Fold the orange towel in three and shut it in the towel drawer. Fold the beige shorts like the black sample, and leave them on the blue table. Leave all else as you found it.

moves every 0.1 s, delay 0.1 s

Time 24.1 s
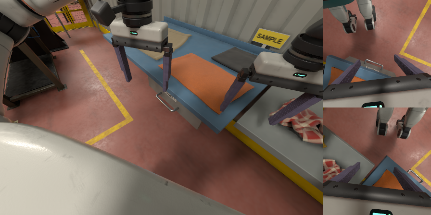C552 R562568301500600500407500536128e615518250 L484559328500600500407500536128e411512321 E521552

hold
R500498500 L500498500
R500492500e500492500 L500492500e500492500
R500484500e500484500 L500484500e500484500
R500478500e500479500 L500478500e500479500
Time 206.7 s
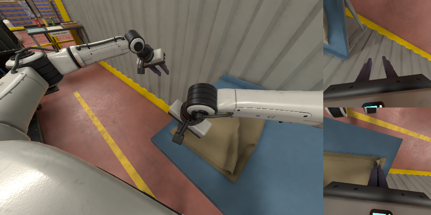C546 R518601319499594533426477563003e588526269 L501577401543575550410535526040e411534325 E524546

R516500496500504500500 L501500500 B500500520
R515500495500504500500 L502500500 B500500519
R514500495500504500500 L502500500 B500500519
R513500495500504500500 L502500500 B500500518
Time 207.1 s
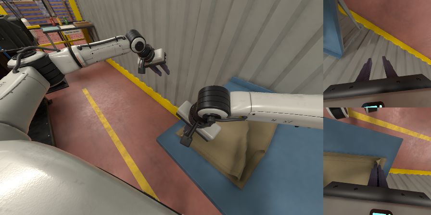C546 R525601316501594533430477568003e593525266 L502577401543575550410534527040e412534325 E524546

R512500495499504500500e508497494 L503500500 B500500516
R512500495499503500500e507496494 L504500500500501500500 B500500515
R511500496500503500500 L504500499 B500500514
R510500496500503500500 L503500499 B500500513
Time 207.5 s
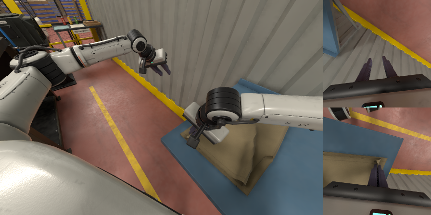C546 R531601314503595532434478571003e597524264 L503577401543575550410534527040e413534325 E524546

R510500496500503500500 L504500500 B500500511
R509501496500503500500 L504500500500501500500 B500500510
R508501497 L504500500 B500500508
R507500497500502500500 L504500500 B500500507
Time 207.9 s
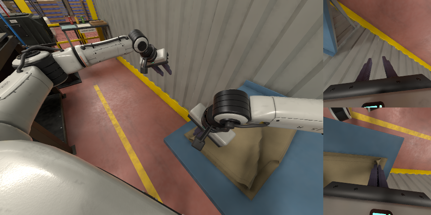C546 R535601313504595532437478574003e600524261 L505577401544575549410534528040e413534326 E524546

R506500497 L504500499 B500500505
R505500498500501500500 L504500499500501500500 B500500504
R504500499500501500500 L505500500
R503500499 L505500500
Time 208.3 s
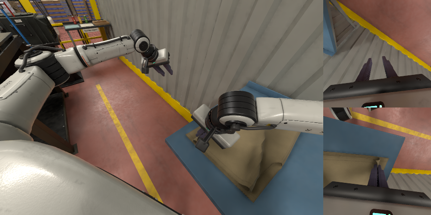C546 R537601311505595532439477576003e602524260 L506577400544575549411534529040e414534326 E524546

R502501499500501500500 L504500500
L502500500500501500500
R501500499
hold
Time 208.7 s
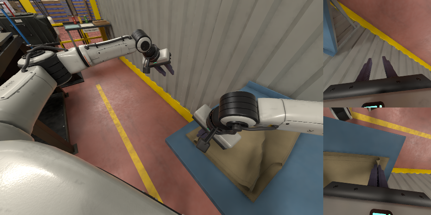C546 R538601311505595532439478576003e602524259 L508577400545575548411534530040e416534326 E524546

R500500500
hold
L501500500
hold
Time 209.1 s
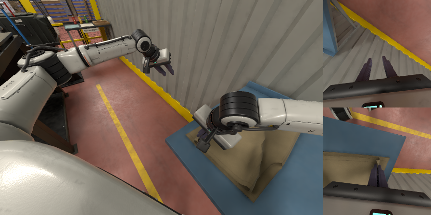C546 R538601311505595532439478576003e602524259 L508577400545575548411534530040e415534326 E524546

R501500500
R500500500499500499500 L499500499
R500500501494500496500 L495500493499501502500
R500499501489500492500 L490500487497501503500
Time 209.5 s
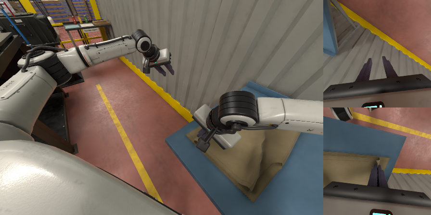C546 R538601311506595530439480577003e602524260 L508577400545575548411534530040e415534326 E524546

R499498501486500491500 L488499483496501503500
R499499500486500491500 L487499480496502504500
R499499500487500492500 L485500478496502505500
R500499500487501491500 L484500476495502506500
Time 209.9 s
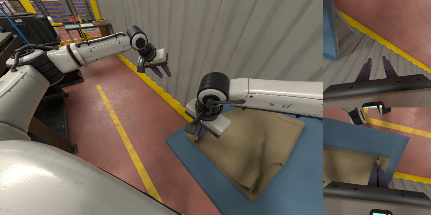C546 R538600311519598510438504578003e591522267 L502577392541580543410530531040e411533325 E524546

R500499501486501491500 L483499474494502506500
R499499501486500491500 L482499473494502506500
R500499500487500491500 L480500471494502506500e487491493
R500499500487500491500 L479499470494503506500e487493493
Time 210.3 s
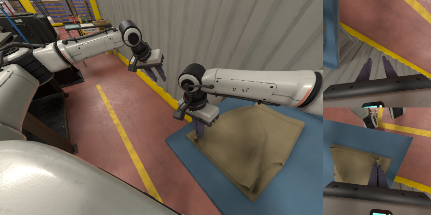C546 R537600311532594489441529575003e578522275 L495577380535587536408524531040e406531322 E524546

R500499500486501491500e462503511 L479498470494503507500e489495493
R499499501487501491500e459502509 L479499470494503507500
R500498501488501492500 L479499469494502507500
R500498501491500494500 L481499472494502507500
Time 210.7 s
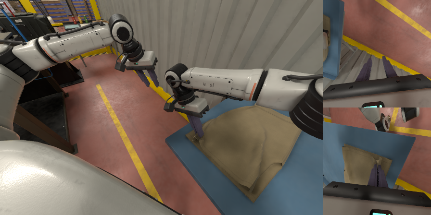C546 R537599312543585470447551568003e561525279 L485576367527592527407518533040e400528319 E524546

R500500500496500497500 L489499484
R500500500 L497500495498501501500
hold
hold
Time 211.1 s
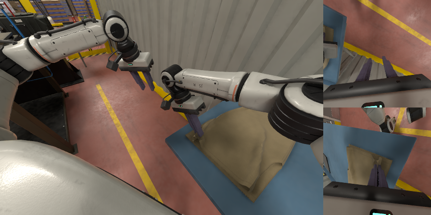C546 R537599312546581464449557565003e554527280 L481576361524595522407515534040e397528317 E524546

L500500500
R500500500499500500532
R500499500 L494500492498500502500
R500498500 L485499479496501505500
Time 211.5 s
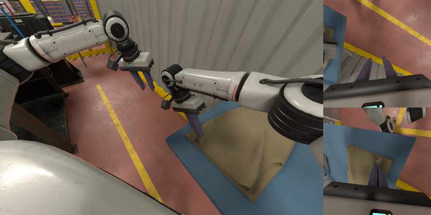C546 R537599312546581464449558564003e554527280 L481576360523595522407515534040e397528317 E524546

R499495501502500501500 L480498471495502506500
R498492503504500503500 L479498470494503506500
R496487506506500505500 L480498471494503507500
R494483508509500507500 L480498472494502507500
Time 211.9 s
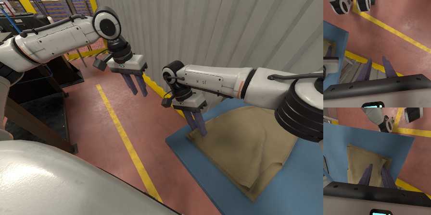C546 R537596313544584467448553566035e556525280 L472575348515598514407509536040e394527315 E524546

R495478509511500508500 L481498473494502506500
R497474509511500509500 L483498474495502505500e494496494
R503472509511500509500 L484498477495502505500e494494494
R511472509511500509500 L485498479495502505500e496498496
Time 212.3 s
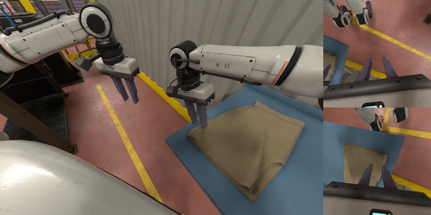C546 R535586317533593482442535574035e565517277 L464574337507600506408504538040e390526312 E524546

R520473510511500510500 L486499481496502505500e497500497
R528476510512500510500 L488500483496501504500
R524483507509500507500 L492499488497501503500
R511493503
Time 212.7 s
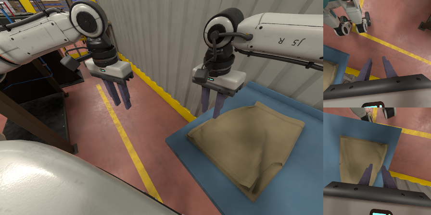C546 R545575321519598500438513578035e582509269 L458574329501600500408501540040e388526310 E524546

R501499501500500501500
hold
hold
E490501
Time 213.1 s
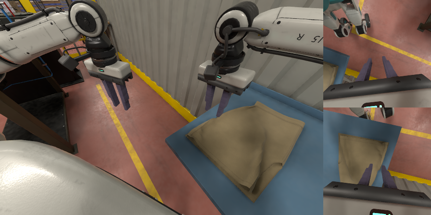C546 R546574321517598501438510578035e586509267 L458574328500600500409500541040e388526310 E524546

E466503
E432505
E401506
E381507
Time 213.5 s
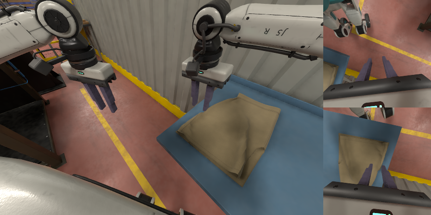C547 R529574329517598504425511566035e579508282 L442573320500600500403500524040e376526290 E514547

E379508
E394507
E426505
hold
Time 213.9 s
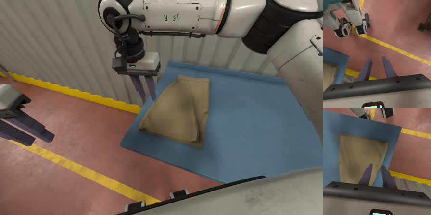C548 R479573333513598511403511522035e545508316 L406573284500600500403500475040e363525225 E485548

hold
hold
hold
R500500501
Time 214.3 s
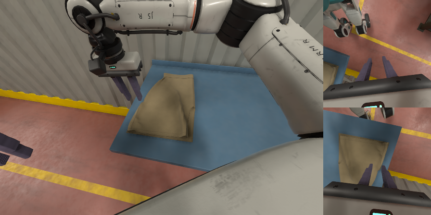C549 R470573331512598513401511513035e537508320 L402573275500600500406500466040e365525213 E480549

hold
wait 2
R501500500500501500500 B500500501
L500500499 B500500502
R501500500 L499500498500499500500 B500500504
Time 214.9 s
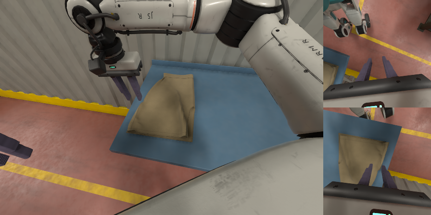C549 R470573331512598513401511513035e537508320 L402573275500600500406500466040e365525213 E480549

R502500500 L499500498 B500500505
R503500501 L499500498 B500500506
R504500501500501500500 L499500498 B500500507
R505500501e504496500 B500500508
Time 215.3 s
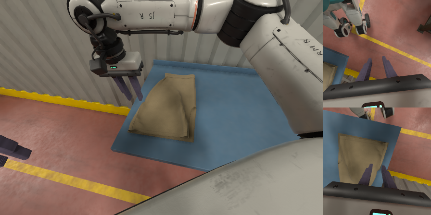C549 R471573331512598513402511514035e538508320 L402573274500600500406500465040e364525212 E480549

R506500501500501500500 L499500499500499500500 B501500509
R506500501500502500500 L499500498 B501500510
R507501502500502500500 L499500498 B500500511
R508500502500502500500 L499500498 B500500512
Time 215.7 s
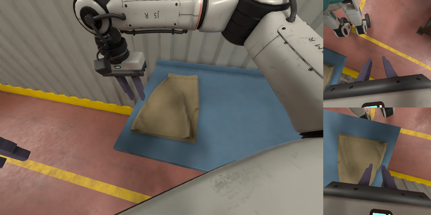C549 R473573332513598512402511516035e540507321 L401573273500600500407500464040e364525211 E480549

R509499502500502500500 L499500498 B500500513
R509500502500503500500 L499500499500499500500 B500500514
R510500502500503500500 L499500498 B501500515
R512500502500502500500 L499500498 B501500516
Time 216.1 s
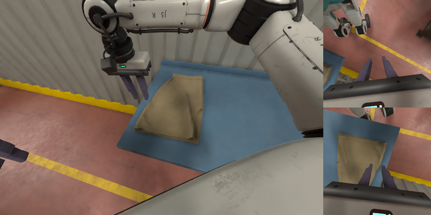C549 R477573333513598512402510519035e544507321 L401573273500600500407500464040e364526210 E480549

R512500502500503500500 L499500499 B500500517
R513500502500503500500 L499500498 B500500518
R514500501500503499500 L499500498500499500500 B501500519
R514500502500504499500 L499500499 B501500520
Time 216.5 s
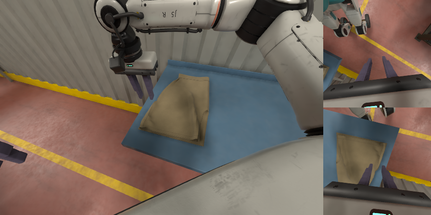C549 R483573334513598512403510523035e549507322 L400573272500600500407500463040e364526209 E480549

R515500502500504500500 B500500520
R516500501500504500500 L500500499 B500500521
R517500501500504500500 L500500499 B501500521
R517500501499504500500 L499500499 B501500522
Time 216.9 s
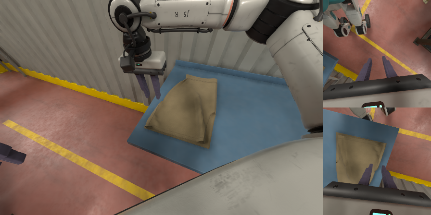C549 R489573334514598511405510529035e555507322 L400573272500600500407500462040e364526209 E480549

R518500501499504500500 B501500522
R518499500500504500500 L500500498 B500500523
R518500501500505499500 L500500499500499500500 B500500523
R518500500500505499500 L499500499 B501500524
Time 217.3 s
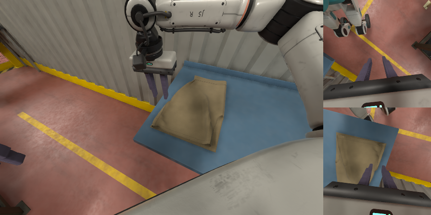C549 R497573334514599510407510535035e562507322 L400573271500600500407500463040e364526208 E480549

R519500500500504500500 B501500524
R520500500500504500500e519499496 B501500524
R520500498500505500500e518498495 B501500524
R519500498500505500500 B501500525
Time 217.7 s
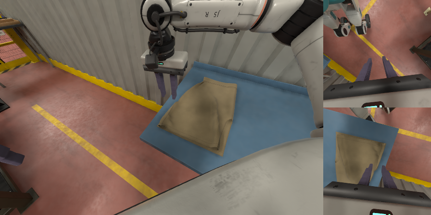C549 R506573335515598509410510541035e570507321 L400573271500600500408500462040e364526208 E480549

R519500498500505500500 B500500525
R520500498500505500500 L500500499 B500500525
R521500497499505499500 B501500524
R521500497499505499500 L500500500 B501500524
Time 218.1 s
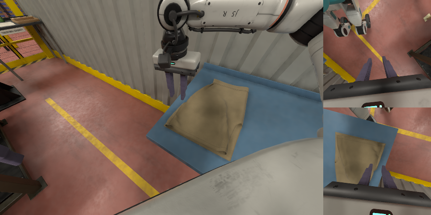C549 R514573334515598508413510548035e578508319 L400573271500600500408500462040e364526208 E480549

R520500497500505500500 B501500524
R519500496500505500500 B500500525
R519500496500505500500 B500500524
R519500496500505500500 B501500524
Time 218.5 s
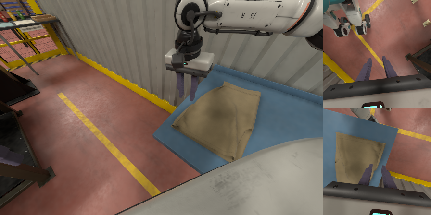C549 R523573332516598506417510555035e586509316 L400573271500600500408500462040e364526208 E480549

R520500495500505499500 L500500501 B501500523
R519500495499504499500 B501500523
R518500495500504500500 B500500522
R518500494500505500500 L501500501 B500500522
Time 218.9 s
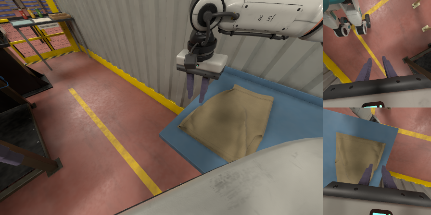C549 R532573330517598505421511561035e594511312 L400573271500600500408500462040e364526208 E480549

R518500494500505500500e515501490 B501500521
R517500495500504500500 B501500520
R517500494500504500500 L500500501500501500500 B501500520
R516500494499504499500 B500500520
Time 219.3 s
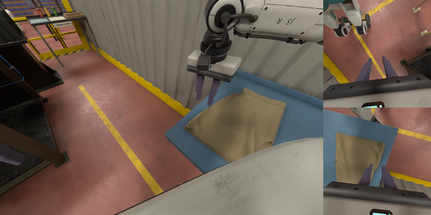C549 R539573328517598504425510566035e601513308 L400573271500600500408500462040e364526208 E480549

R515500494499504499500 L501500501 B500500519
R514500494500504500500 L501500502 B500500517
R514500494500504500500 L501500502 B501500516
R514500494500503500500 B501500516
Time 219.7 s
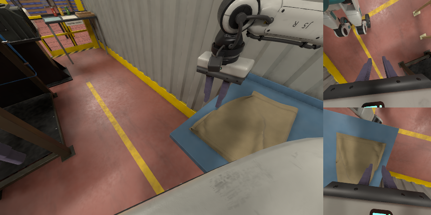C549 R546573325517598503430511570035e607515304 L400573272500600500407500462040e364526209 E480549

R512500495500503500500 L500500501500501500500 B500500515
R512500494500503500500 L501500501 B500500514
R511499494500503500500 L501500501 B500500513
R510500495500503500500 L501500502 B501500512
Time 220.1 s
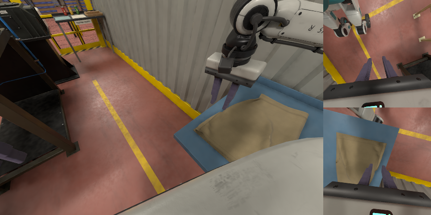C549 R552573322517598502433510574035e612518300 L400573272500600500407500463040e364526209 E480549

R509500495500503499500 L501500502 B501500511
R509500496500503499500 L501500502 B500500510
R508500496 L501500501500501500500 B500500509
R508500496500502500500 L501500501 B500500508
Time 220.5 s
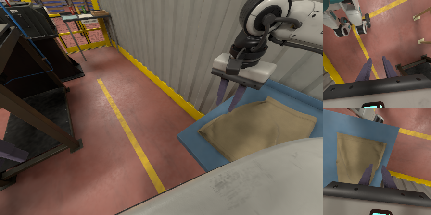C549 R556573320518598501437510577035e615519297 L401573273500600500407500463040e364526210 E480549

R507500496 L501500502 B500500507
R506500497499502500500 L501500502 B500500505
R505500497 L501500502500501500500 B500500504
R504500498500501500500 L501500502 B500500503
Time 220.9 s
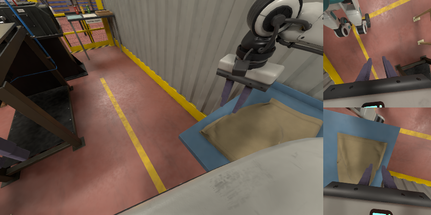C549 R559573318518598501439511578035e617521294 L401573274500600500407500464040e364526211 E480549

R503500498 L501500502 B500500502
R502500498500501500500 L501500502
R502500499 L501500502
hold
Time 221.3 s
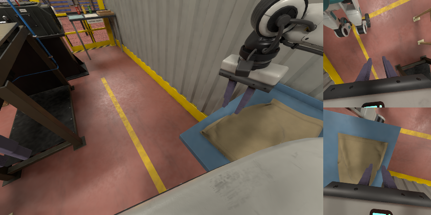C549 R561573317518598500440511579035e618522293 L402573275500600500406500465040e364525212 E480549

R501500500 L501500501500501500500
hold
hold
hold
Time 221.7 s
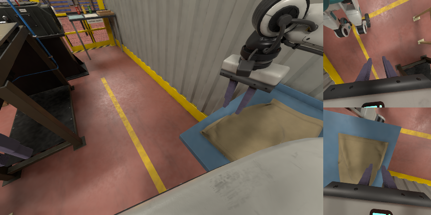C549 R561573317518598500440511579035e618522292 L402573275500600500406500466040e364525213 E480549

E493498
E470493
E439486
E412479
E400477
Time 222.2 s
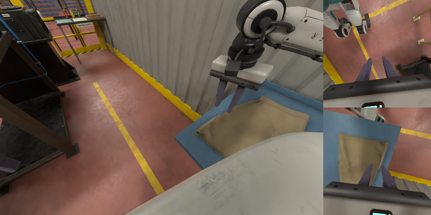C547 R552573323518598502432511572035e611523305 L398573264500600500410500456040e367526198 E474547

E408478
E435485
hold
hold
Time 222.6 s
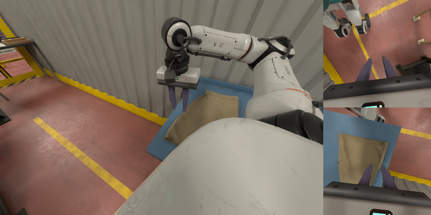C542 R512575336515598509409511540035e575524342 L393575223500600500434500425040e390527150 E451542

hold
hold
hold
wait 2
B499500507
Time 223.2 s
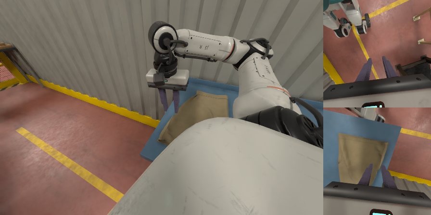C541 R507575337515598509407511536035e569525346 L394575217500600500438500422040e395528145 E448541

B497500521
L500500499 B494500539
R499499499 B492500553
B490499560
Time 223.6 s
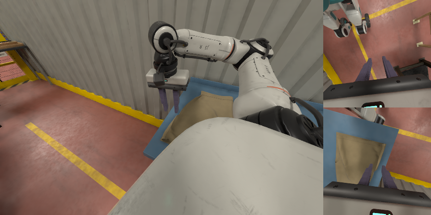C542 R507575337515598509407511536035e569525345 L394575217500600500438500422040e395528145 E448541

R499500500 L500500499 B490499560
B492500553
B495500539
B497500521
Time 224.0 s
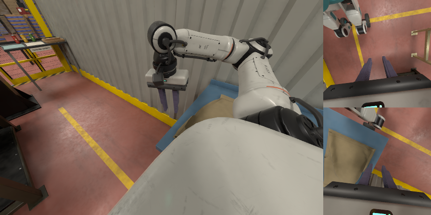C541 R507575337515598509407511536035e568524346 L394575217500600500438500422040e395528144 E448541

R501501501 L500500502 B495500506
R502500501 B485500499
B470500499
R502499498 L502499499 B456500500
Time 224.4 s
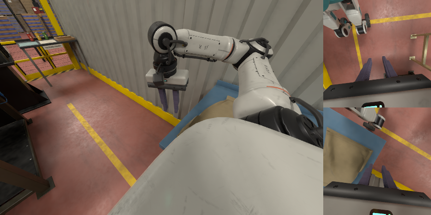C542 R507576337515598509407511536035e570524345 L394575217500600500438500422040e395528144 E448541

B447500500
B445500500
B450500500
B460500500
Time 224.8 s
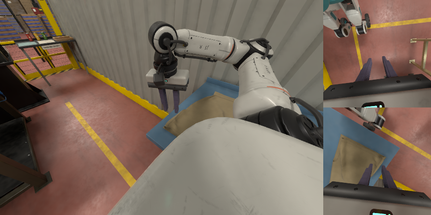C541 R507575337515598509407511536035e569525346 L394575217500600500438500422040e394528145 E448541

B474500500
B490500499
B497500491
B496500475
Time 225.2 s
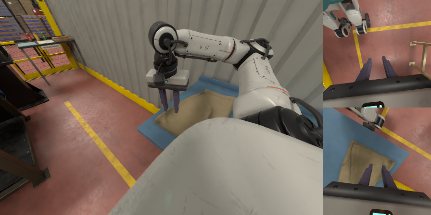C541 R507575337515598510407510536035e569525346 L394575217500600500438500422040e394528145 E448541

B491500457
R503500500 L502499500 B487500444
B485501438
L500500501 B485501439
